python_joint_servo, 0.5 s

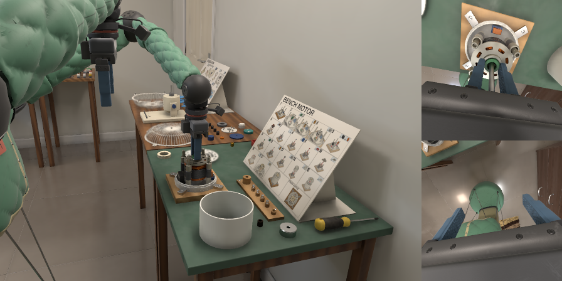R joints 127 54 -87 132 -51 100 -98, 454 -184 368, 0 0 -100, 0 -100 0, 110. L joints 119 28 -117 110 110 -70 77, 693 24 122, 0 0 -100, 8 -100 0, 26. Torso joints 516. Camera 511 -947 540, 21 91 -35, 98 -22 3
right.servo_j([2.220, 0.949, -1.510, 2.304, -0.895, 1.737, -1.716])
right.gripper.move(0.110)
left.servo_j([2.082, 0.489, -2.050, 1.928, 1.927, -1.224, 1.348])
left.gripper.move(0.026)
torso.move(0.516)

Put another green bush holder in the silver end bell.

left.servo_j([2.088, 0.491, -2.044, 1.926, 1.935, -1.233, 1.351])
left.gripper.move(0.041)
